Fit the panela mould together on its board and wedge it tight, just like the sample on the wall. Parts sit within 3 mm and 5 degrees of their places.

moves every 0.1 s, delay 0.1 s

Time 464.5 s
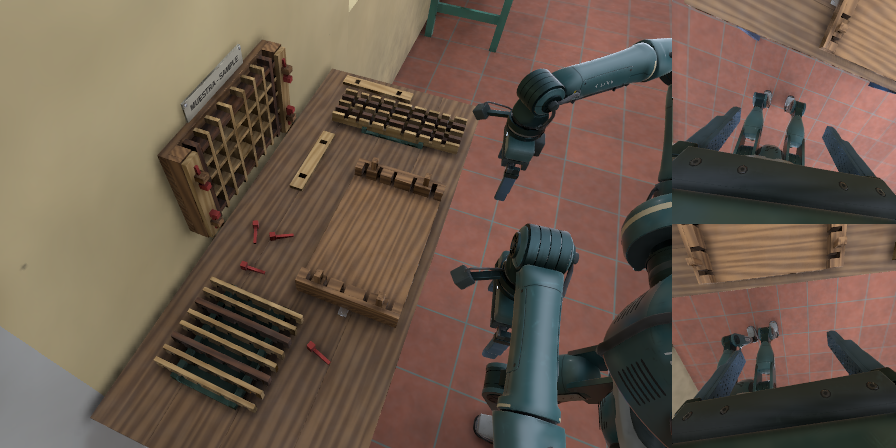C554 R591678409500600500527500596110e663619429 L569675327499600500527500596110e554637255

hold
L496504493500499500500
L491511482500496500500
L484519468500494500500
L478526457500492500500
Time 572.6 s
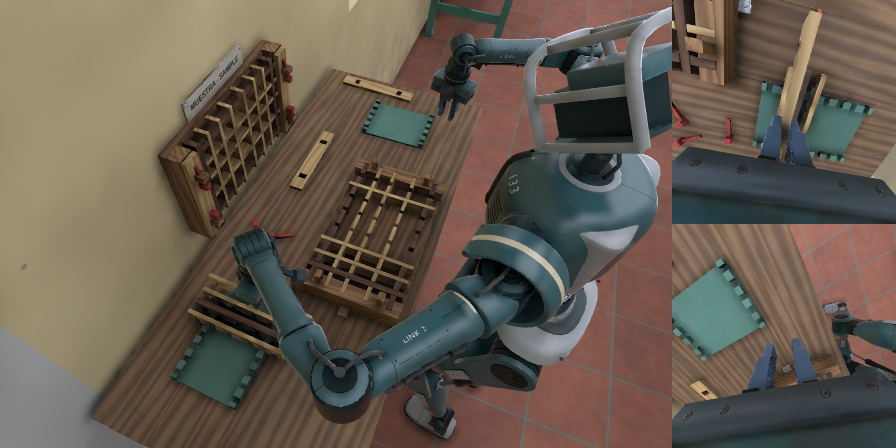C554 R583720506500600501580500440022e659668504 L468726363499600500459499409009e505665297

L551500543
L551501542501499499500
L550501542e486499533
L550500542
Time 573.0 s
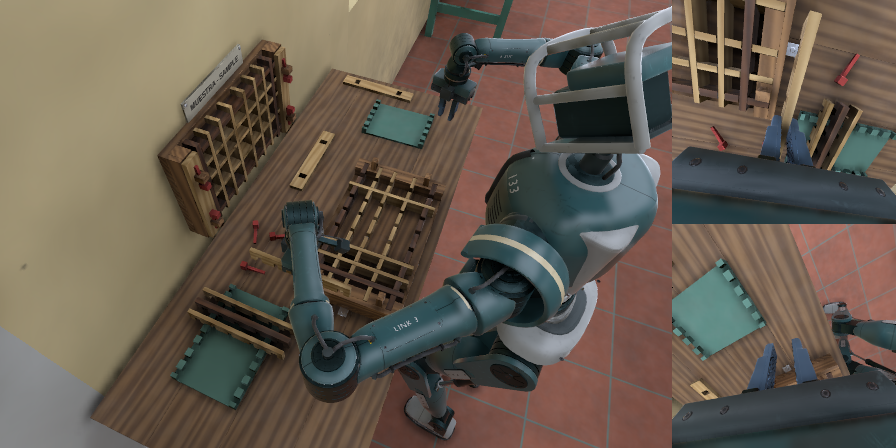C554 R583720506500600501580500440022e659668504 L489726380499600500460500408009e500666306

L550499542500500500500
L550500541
L550500542
L550501542500499500500
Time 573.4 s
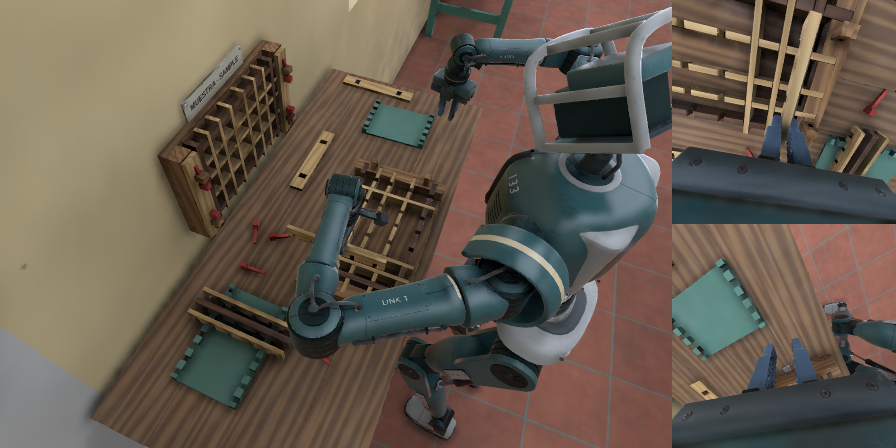C554 R583720506500600501580500440022e659668504 L510726397499600500460500408009e495667324

L547503540
L538513531
L525523521e504512530
L513530511e504513517
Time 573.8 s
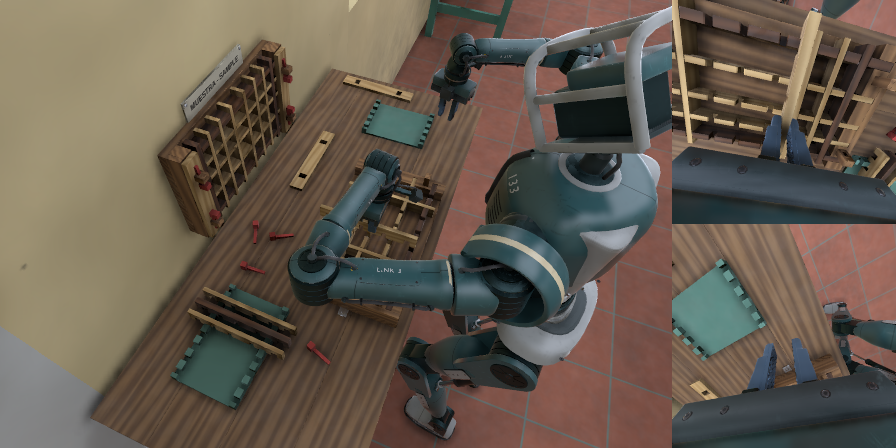C554 R583720506500600501580500440022e659668504 L529728413499600500461499408009e494670347

L505529505
L501518501
L501507500
L500500500
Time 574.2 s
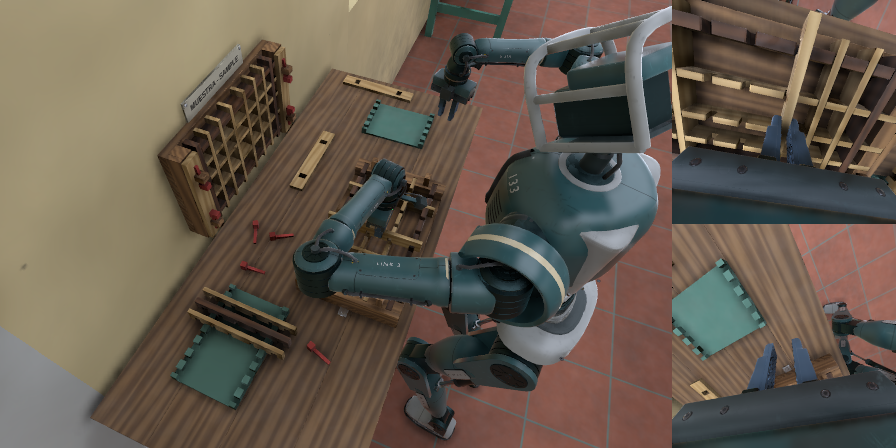C554 R583720506500600501580500440022e659668504 L532739416500600500461500408009e496675351

hold
hold
L499502500
L499505500
L500508500
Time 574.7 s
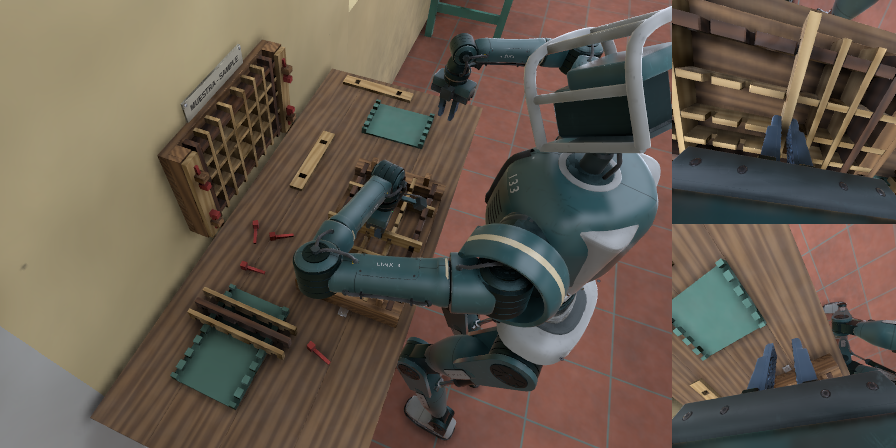C554 R583720506500600501580500440022e659668504 L532740416499600500461500408009e496675351

L500509500
L500509500
L500509500
L500508500
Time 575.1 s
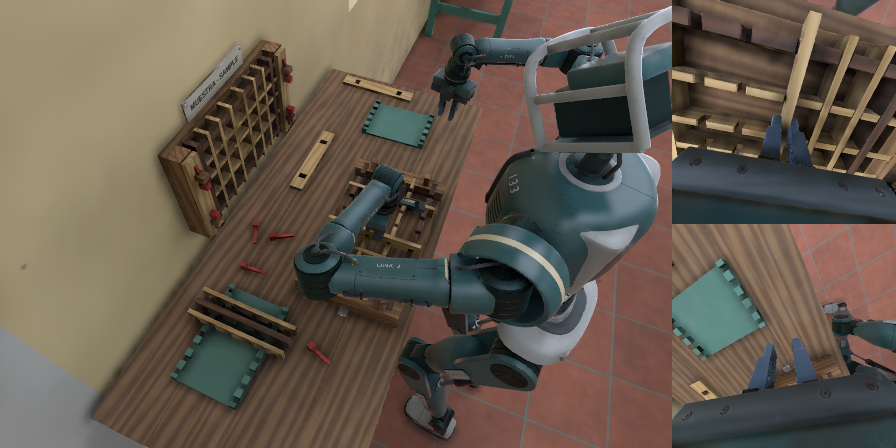C554 R583720506500600501580500440022e659668504 L532744416499600500461500408009e496677351

L500506501
L500505500
L500504499
L500507499
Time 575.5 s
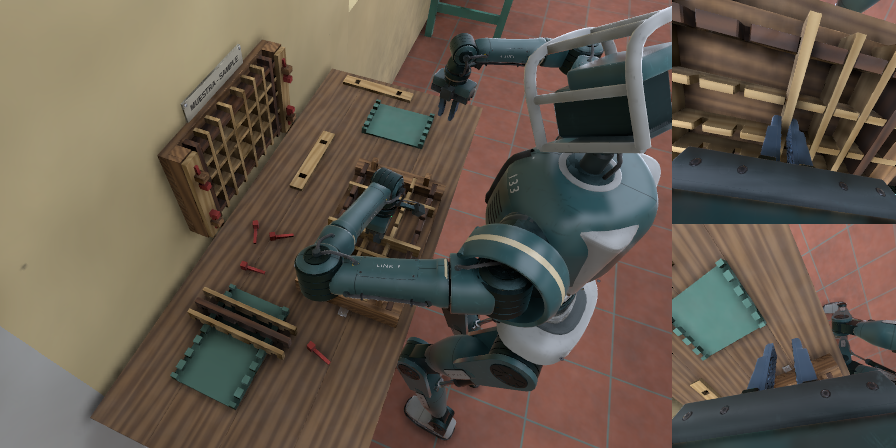C554 R583720506500600501580500440022e659668504 L532746416499600500461500408009e496678351

L500508500
L500508500
L500508500
L500505500
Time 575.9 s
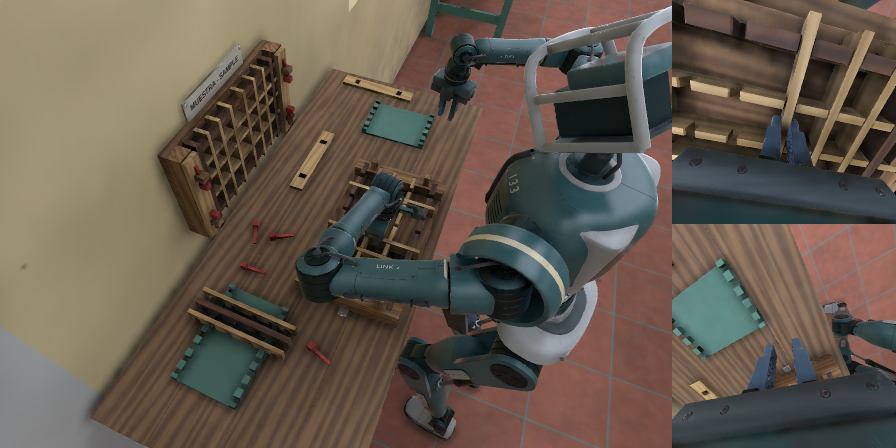C554 R583720506500600501580500440022e659668504 L532749416499600500461500408009e497680351

hold
hold
L500501500500500500510
L500502500500500500509
hold
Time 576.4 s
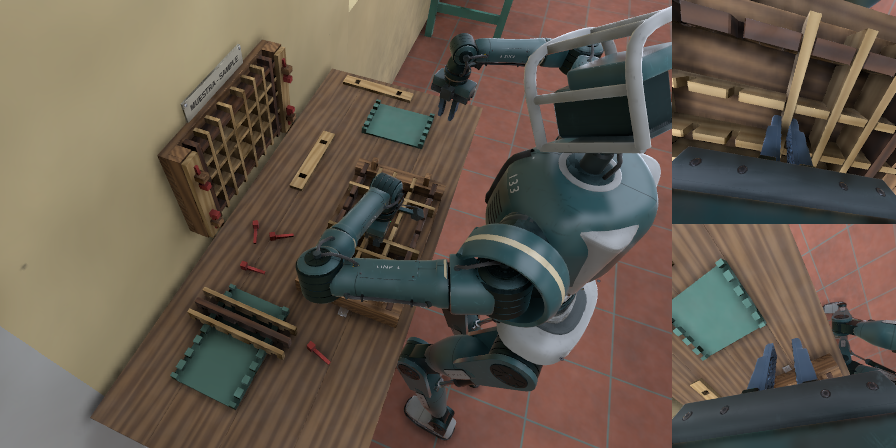C554 R583720506500600501580500440022e659668504 L532750416499600500461500408013e497680351

hold
L500499500
hold
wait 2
L500484500
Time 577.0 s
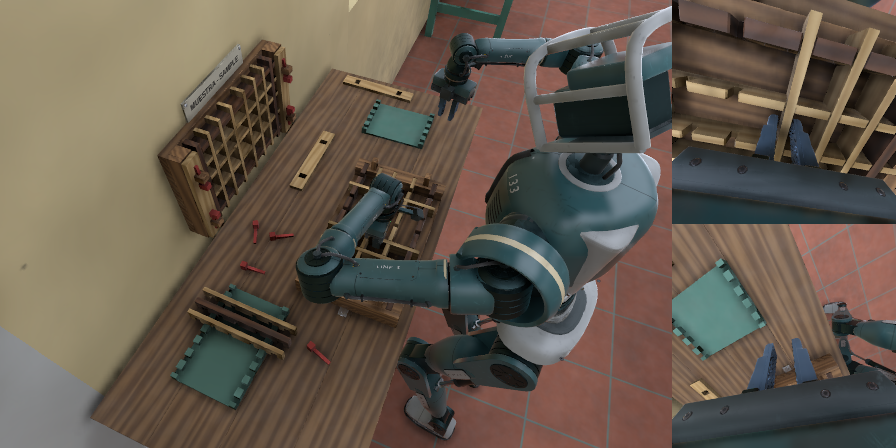C554 R583720506500600501580500440022e659668504 L532750416499600500461500408018e497680351

L497468498
L485458490
L470461480500500500504
L455475471
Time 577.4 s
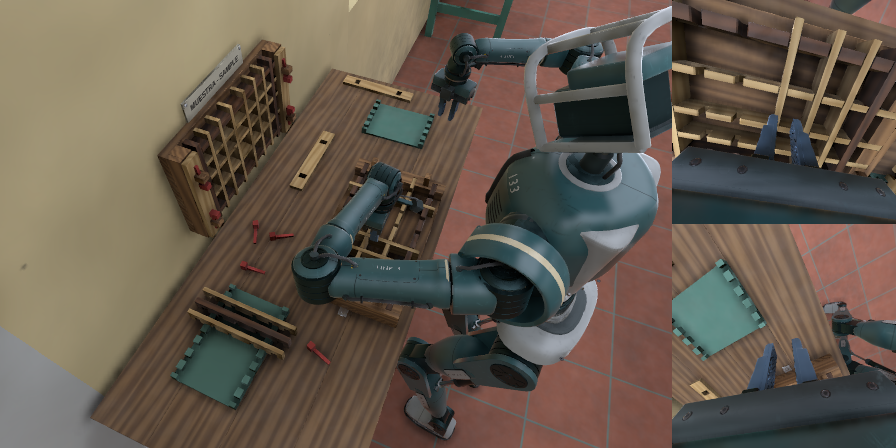C554 R583720506500600501580500440022e659668504 L528737413499600500461500408018e495675348

L447491466e499488449
L443499464500501500500e503491450
L443500463e506493453
L442501462e508495458
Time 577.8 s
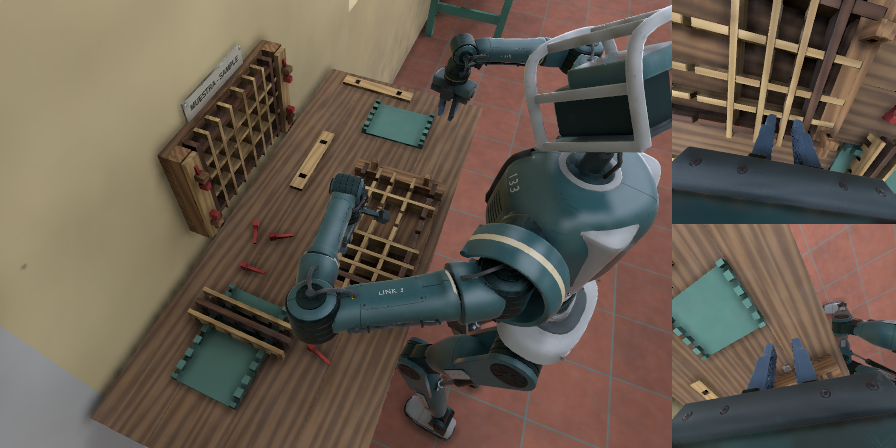C554 R583720506500600501580500440022e659667504 L506733400500600501460500408022e494669328

L442500463e509497464
L443500463e509497470
L442500463500501500500e508495476
L442501463
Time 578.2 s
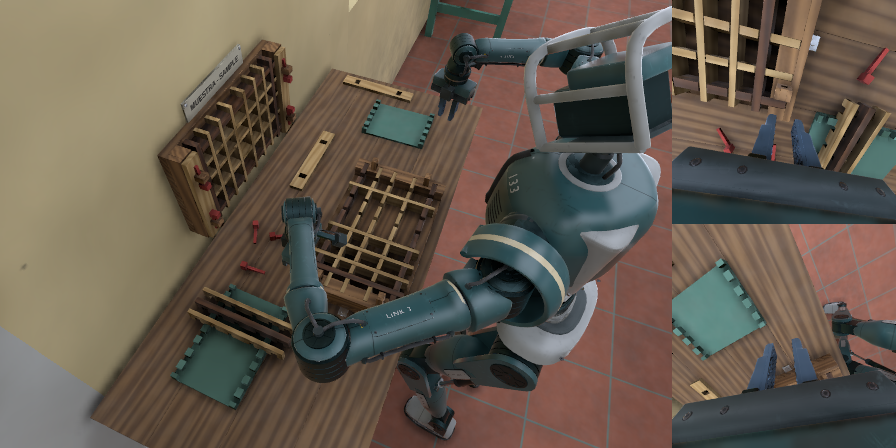C554 R583720506500600501580500440022e659668504 L482733384500600501460500408022e498667312

L443500463
L444501463
L442501463
L443504463499501501500
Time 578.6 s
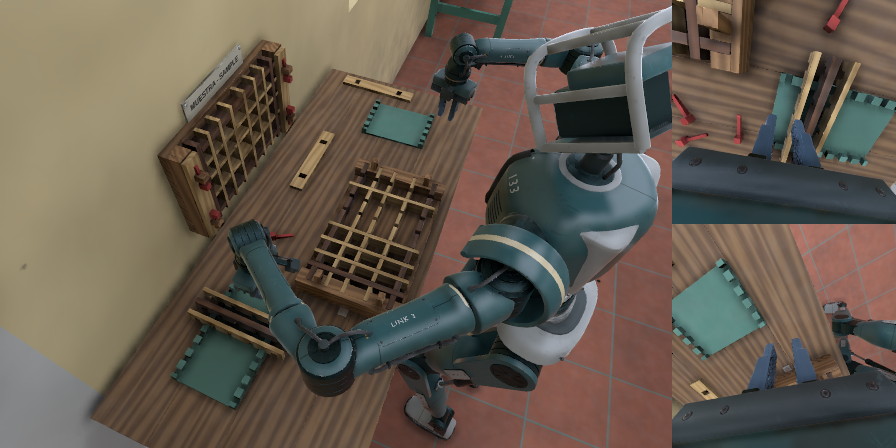C554 R583720506500600501580500440022e659668504 L458733369500600501460501409022e500667307

L447508466
L461518475
L477524486
L490519495
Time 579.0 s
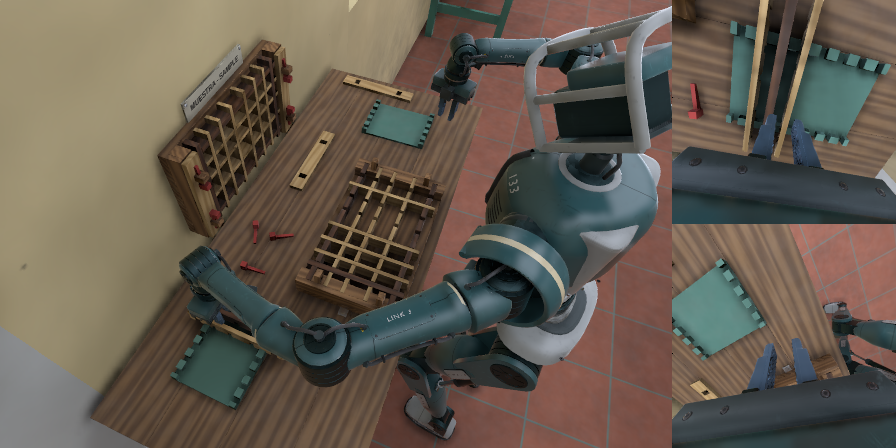C554 R583720506500600501580500440022e659668504 L439738356500600500459500409022e498669311

hold
hold
hold
L512504495
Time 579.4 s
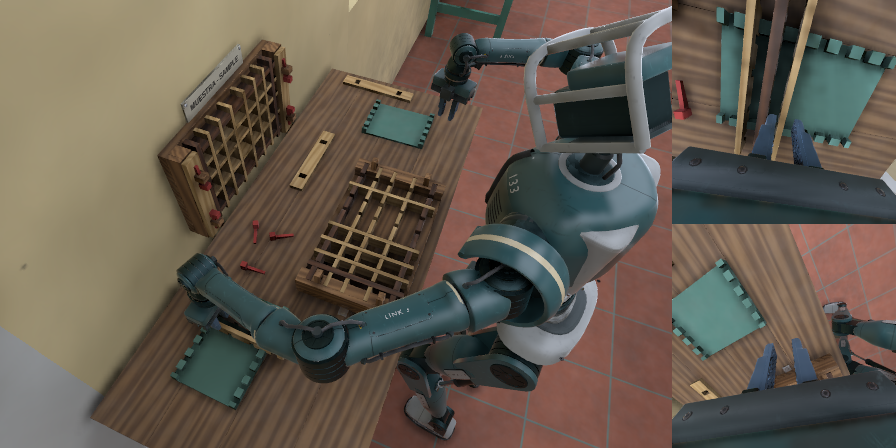C554 R583720506500600501580500440022e659668504 L438741356500600500459500409022e498671313

L523508491
L527514488
L521518491
L513523494
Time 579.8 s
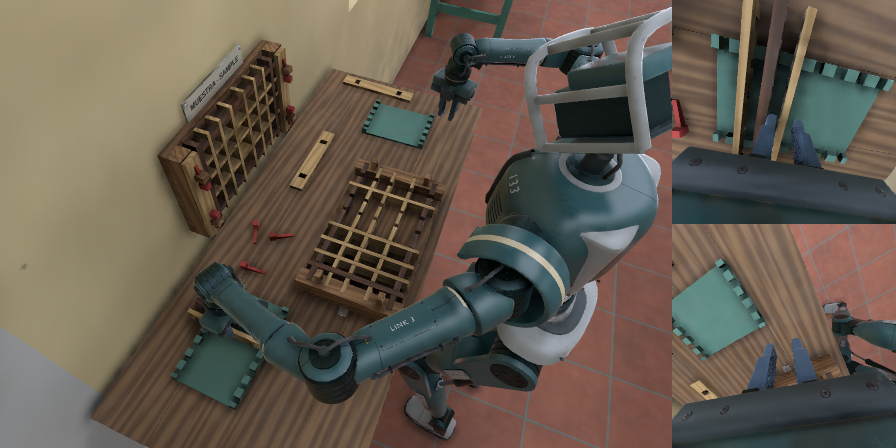C554 R583720506500600501580500440022e659668504 L446745352499600500459500409022e501671306

L505523498
L501515500
hold
hold
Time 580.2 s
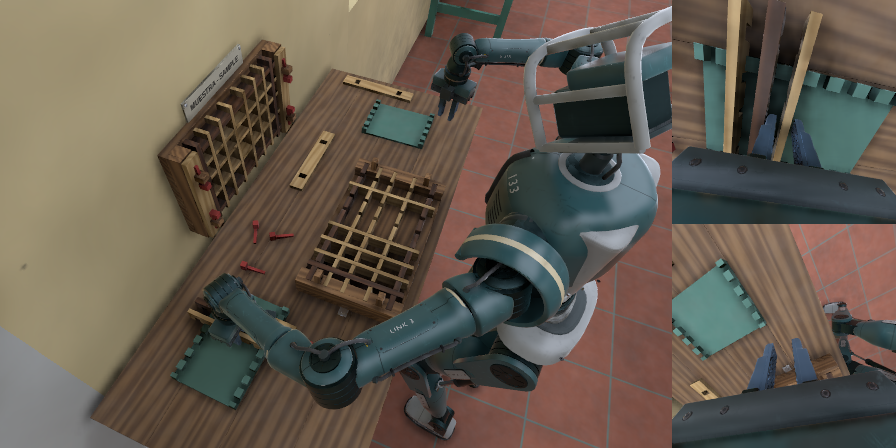C554 R583720506500600501580500440022e659668504 L448753351500600500459500409022e502673304

L500500500500500500478
hold
hold
hold
hold
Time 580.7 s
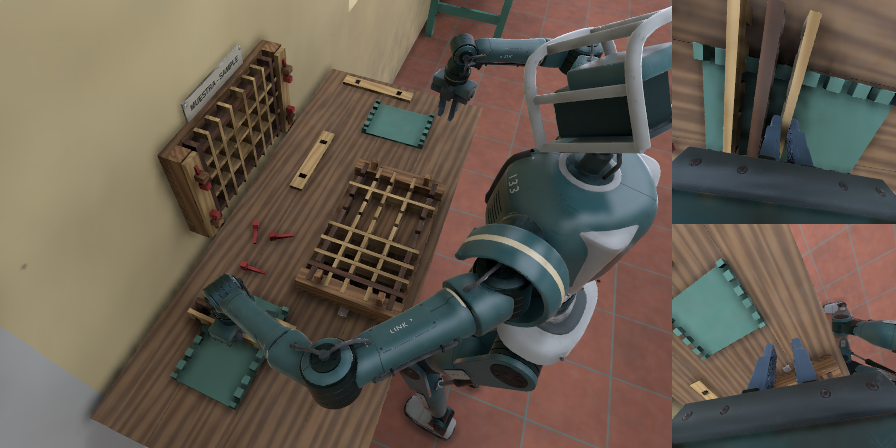C554 R583720506500600501580500440022e659668504 L448753351500600500459500409010e502673304

hold
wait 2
L500484500
L500467500
L502449502e503481490
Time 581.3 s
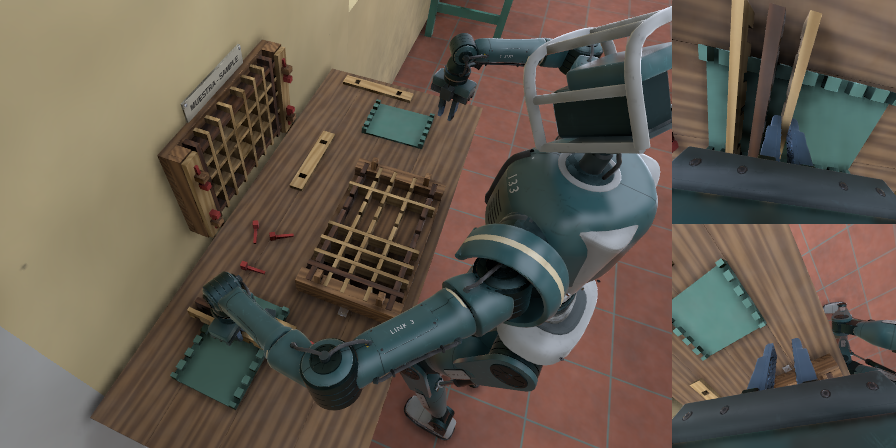C554 R583720506500600501580500440022e659668504 L448749351499600500459500409009e502673304

L508443507
L522452520
L537469533
L546485542
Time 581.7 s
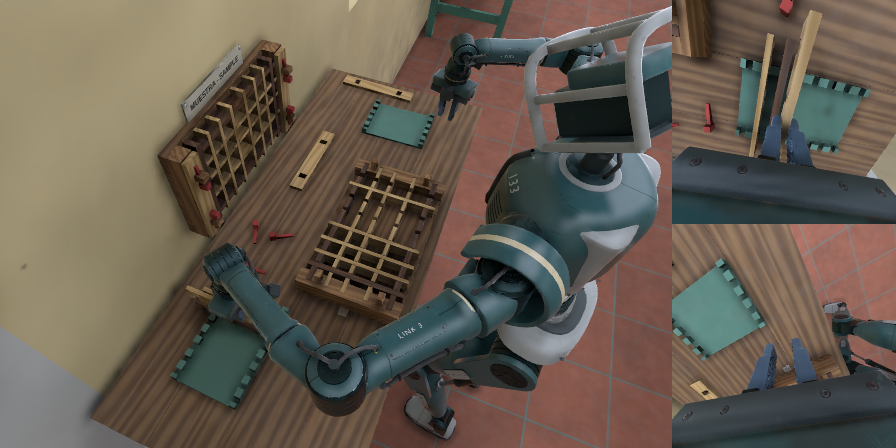C554 R583720506500600501580500440022e659668504 L454729356499600500459500409009e503666300

L550495545
L551500545501499499500
L551501546e490499520
L551500546
